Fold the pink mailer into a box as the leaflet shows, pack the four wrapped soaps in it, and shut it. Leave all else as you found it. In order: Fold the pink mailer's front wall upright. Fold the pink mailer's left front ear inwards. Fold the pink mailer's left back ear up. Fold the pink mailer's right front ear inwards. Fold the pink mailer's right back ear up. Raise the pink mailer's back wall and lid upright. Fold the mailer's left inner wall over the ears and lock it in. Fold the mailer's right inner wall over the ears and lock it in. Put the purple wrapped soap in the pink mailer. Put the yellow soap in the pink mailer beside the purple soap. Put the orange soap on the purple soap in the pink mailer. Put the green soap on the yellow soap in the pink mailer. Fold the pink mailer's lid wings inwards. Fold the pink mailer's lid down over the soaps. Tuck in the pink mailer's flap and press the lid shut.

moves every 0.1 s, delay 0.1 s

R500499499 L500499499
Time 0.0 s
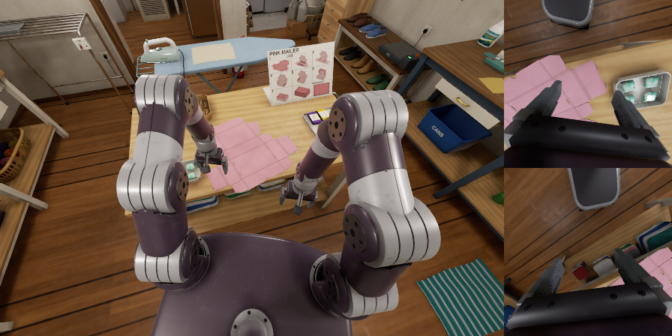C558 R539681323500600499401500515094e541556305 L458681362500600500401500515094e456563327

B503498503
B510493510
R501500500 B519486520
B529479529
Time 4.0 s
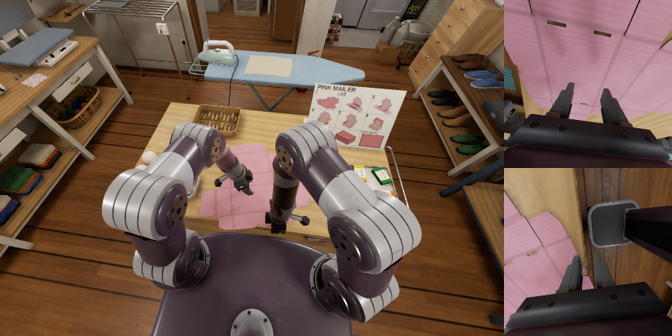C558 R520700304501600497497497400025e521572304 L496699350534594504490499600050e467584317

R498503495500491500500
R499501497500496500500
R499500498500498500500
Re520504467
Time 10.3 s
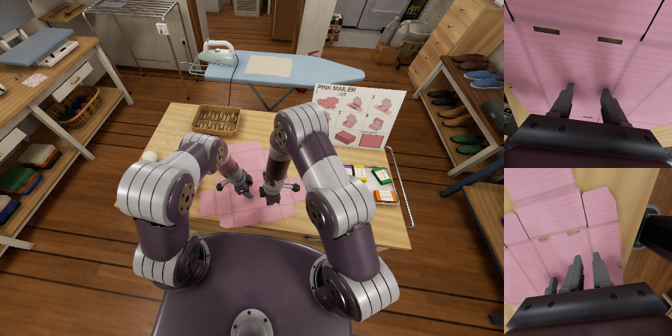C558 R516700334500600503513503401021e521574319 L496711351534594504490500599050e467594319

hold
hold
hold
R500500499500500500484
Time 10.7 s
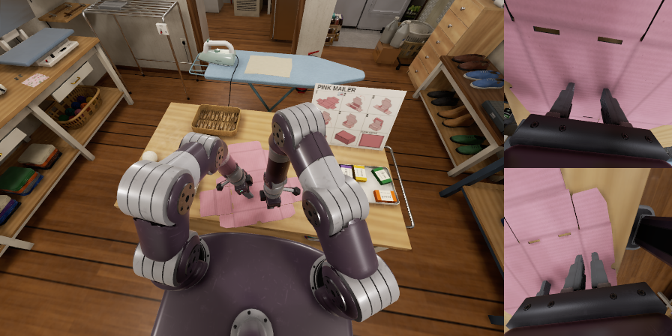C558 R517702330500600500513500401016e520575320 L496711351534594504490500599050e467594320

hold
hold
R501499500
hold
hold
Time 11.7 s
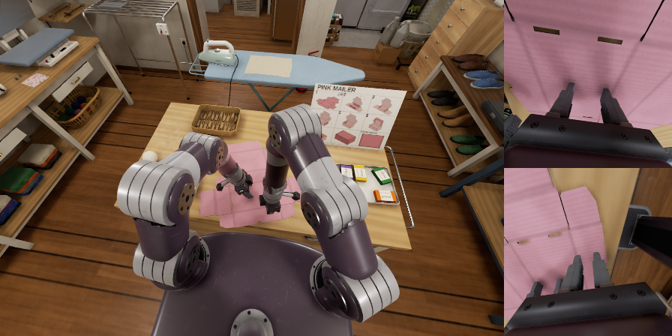C558 R516703323500600499513499401022e517576319 L496711351534594504490500599050e467594320

R498517464498499500500
R499521480
R500518493
R500513500499499501503
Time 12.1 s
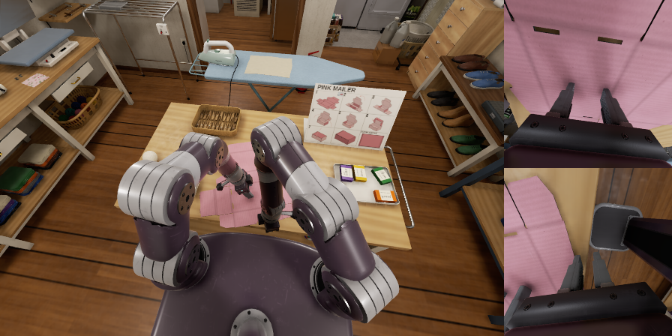C558 R514710308501600497515497401022e509583318 L496711351534594504490500599050e468595320

R500507504
R500502507500500500500
R499501509
R499501510
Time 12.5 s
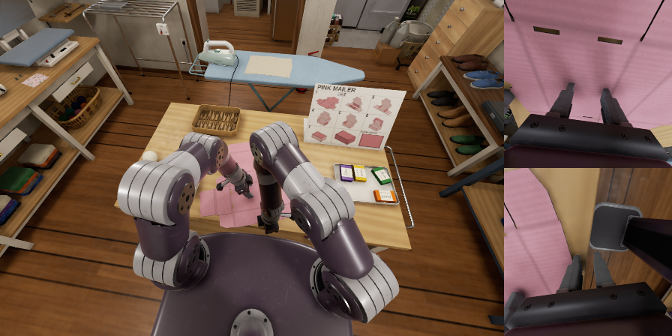C558 R514713309501600496516496401024e509586319 L496711352534594504490499599050e468595320

R500500506
R500499506
hold
hold
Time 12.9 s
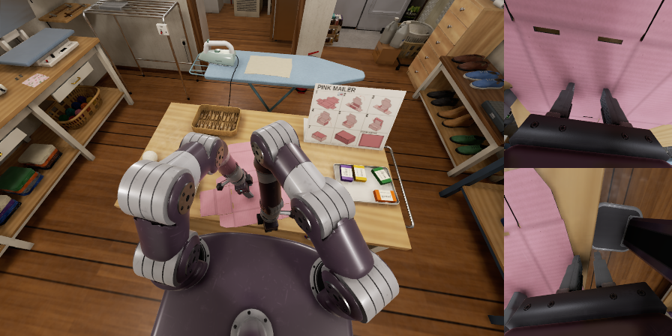C558 R514713310501600495516495401024e510586320 L496710352534594504489499599050e468595321

hold
hold
R499499505
R499499506
R499499507
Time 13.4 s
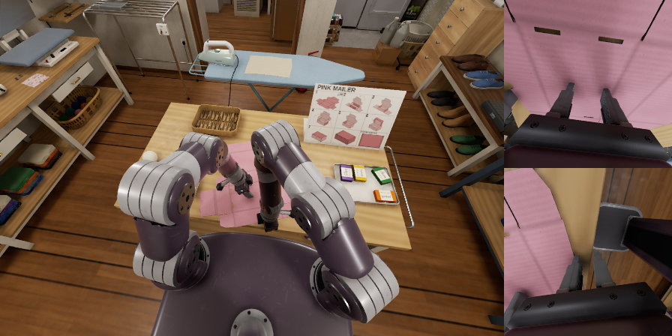C558 R514713310501600495516495401024e510586319 L496711352534594504489499599050e467595320

hold
R498500507
R498500507
R498499507
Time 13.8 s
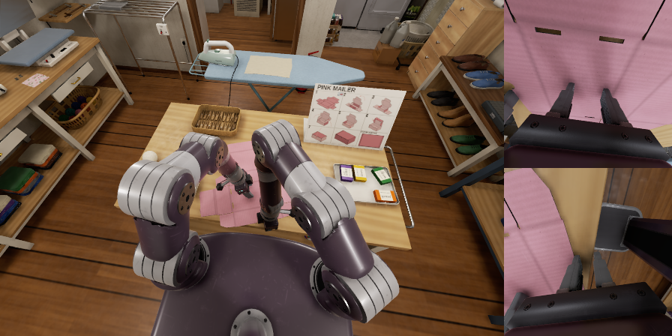C558 R514713311501600495516495401024e510586320 L496711352534594504489499599050e467595320

hold
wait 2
R498499507 L502508497
R498498507
R498496507
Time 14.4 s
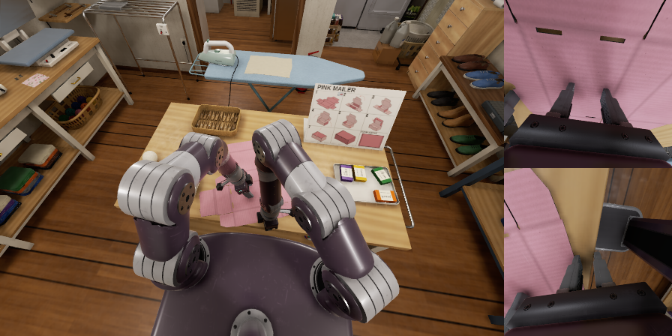C558 R514713311501600495516494401024e510586320 L496711352534594504490499599050e467595320

R498494507
R498492507
R497489508
R497485509
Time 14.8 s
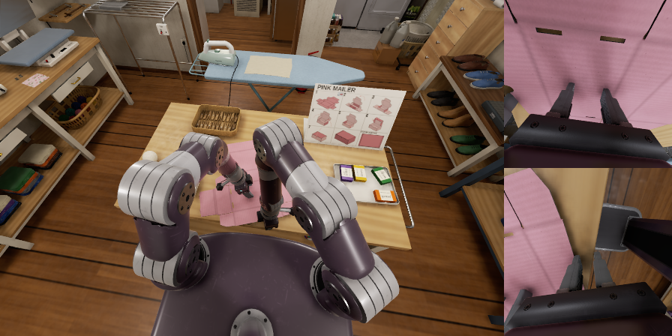C558 R514711312501600494516494401024e511584319 L496711352534594504489499599050e467595320

R498480512
R500477515
R501478519
R502482520502500501507
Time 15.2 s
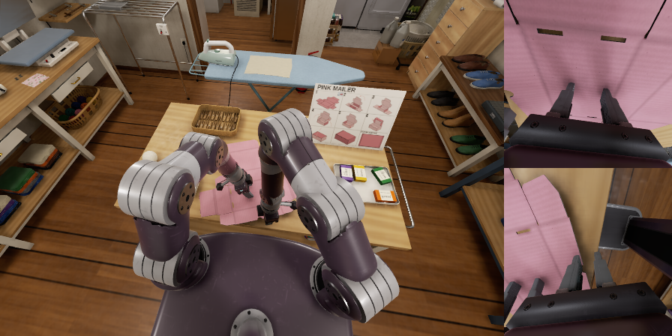C558 R514702316501600495516495401025e513576317 L496711351534594504490500599050e467595320

R503489527503499501500
R503496533504498501510
R501498535505498501500
R499498533506500501500
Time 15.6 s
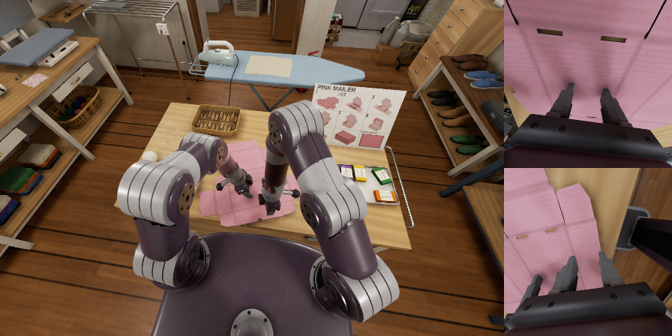C558 R515699327500600500518500402040e518572318 L496711351534594504490500599050e467595320

R496497532506500501500
R495498530505500501496
R498502512500500499500
R502506491494500499480
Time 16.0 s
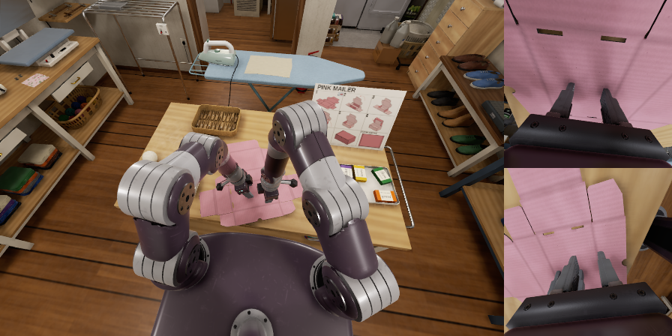C558 R514699339499600507518507402036e520573320 L496711351534594504490500599050e467594320

R503506484493500499500
R503505488
R502504492
hold
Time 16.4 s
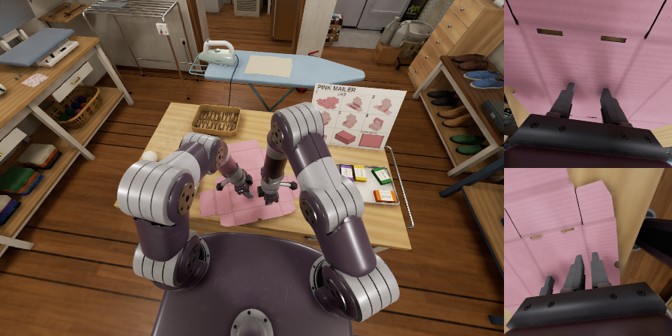C558 R515701334500600500518500402016e520575321 L496711351534594504490500599050e467595320

hold
R501499500500500500484
hold
hold
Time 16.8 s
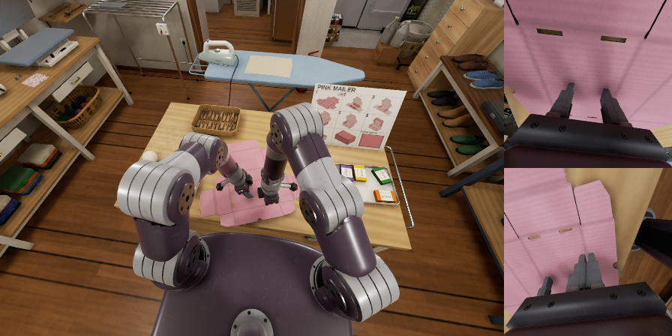C558 R515702333500600500518500402004e520575321 L496711351534594504490500599050e467595320

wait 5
R500500501
hold
hold
R501501498
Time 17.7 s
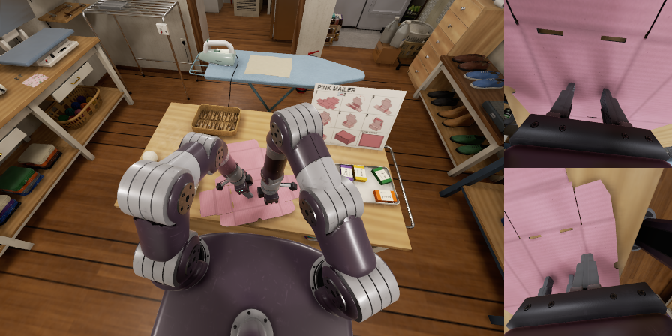C558 R515702334500600500518500402000e520575321 L496711351534594504490500599050e467595320

R501503489 L502503497
R500505478499499501500 L501498497
R500506472 L501494498
R500507467 L500494503500498500500
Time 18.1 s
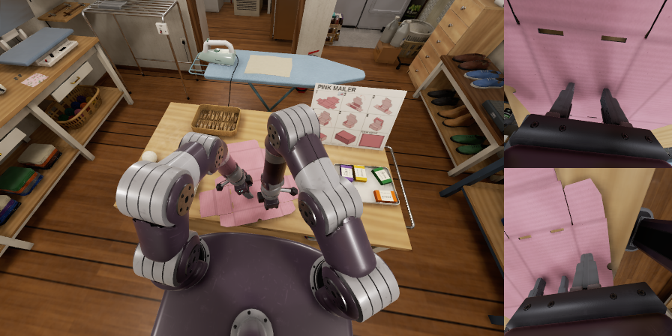C558 R514703327500600499518499402000e518576319 L496710350534594504490500599050e467594318

R500508464499499500500 L499497507500496500500
R501511468 L499500510500495500500
R501518478 L499500511500495500500
R501519489499500501500 L500501511500495500500
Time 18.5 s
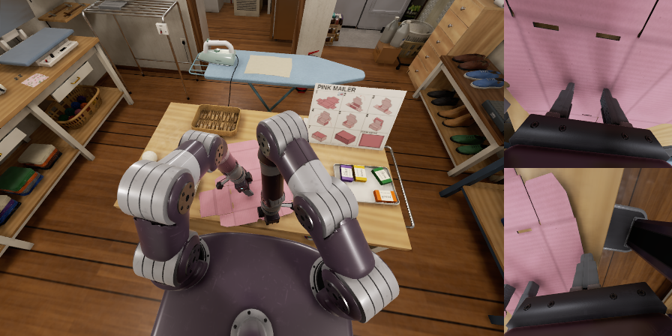C558 R514708314500600499519499402000e512579318 L496709354534594505484500599050e467593320

R500514496 L500503505
R500508500e531510446 L500505501
Re532505444 L498508498
R500501502 L498508497
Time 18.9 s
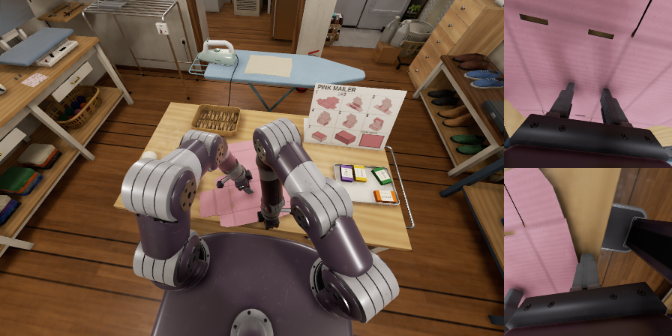C558 R514713312499600498519498402000e510585319 L496710356534594506481500598050e467595321

R499502506 L497509497
R499501508e529503451
R498500507
R498500507e527502453
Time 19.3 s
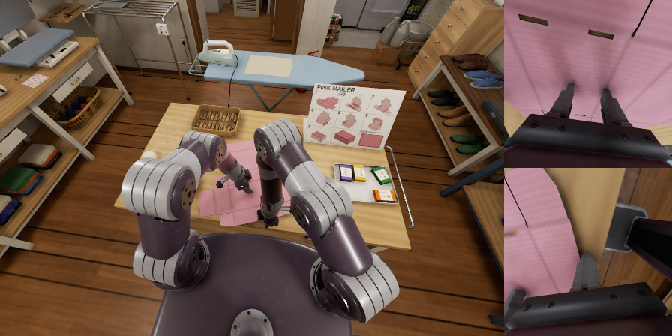C558 R513713315499600498519498402000e511586321 L495711357535594507481500598050e466596322

R498500507502500500500
R498500508e526502451
Re527502451
Re527502451
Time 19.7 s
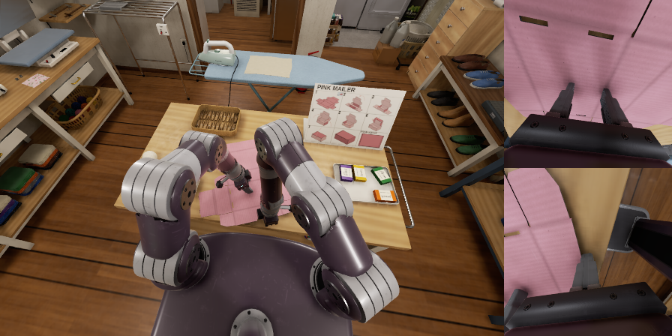C558 R514713316500600499519499402000e511586322 L495710358534594507480500598050e466596323

Re527502451
Re527502451
Re527502451
Re527502451
Re527502451
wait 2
R498500506503500501500
R497499507506500501500
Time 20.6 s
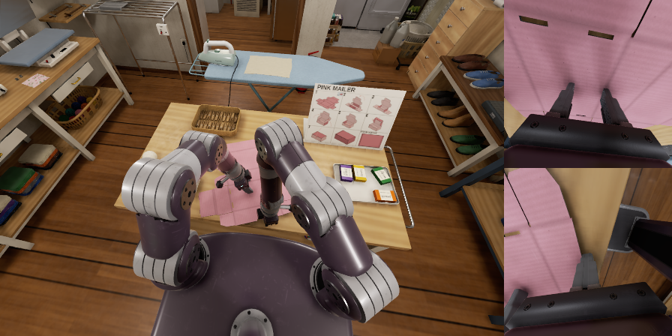C558 R514713316500600498520499402000e511586322 L495711358534594507480500598050e466596323

R497499507511501503500
R497498507515501504500
R497497507517501504500
R497496506517500504500
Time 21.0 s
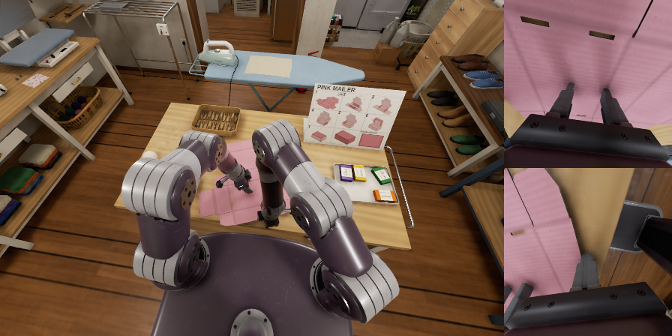C558 R514713317497599512519512403000e509587321 L495711358534594507480500598050e466596323

R498494506515500503500
R498493506512500503500
R498491506509500502500
R498491506505500501500
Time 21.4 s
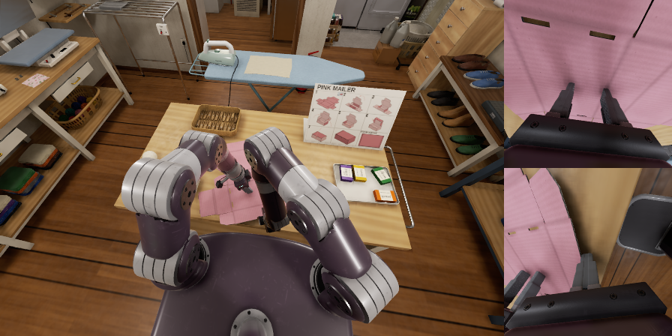C558 R513711318494595530519531407000e505590318 L495711358534594507480500598050e466595323

R498494505
R498497503501501501500
hold
hold
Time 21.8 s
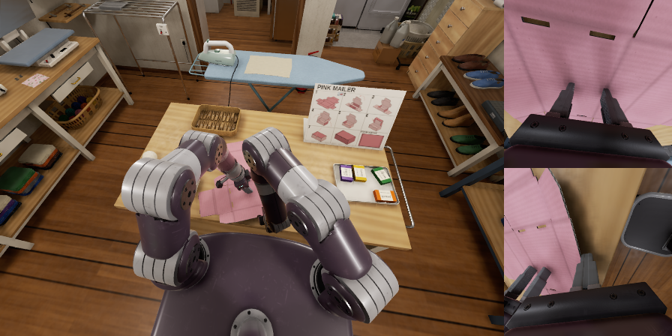C558 R513709319493593536518536409000e504589317 L495711358534594507480500598050e466595323

R499495506500499500500
R500491509499498500500
R500488511496498499500
R500488513492499498500
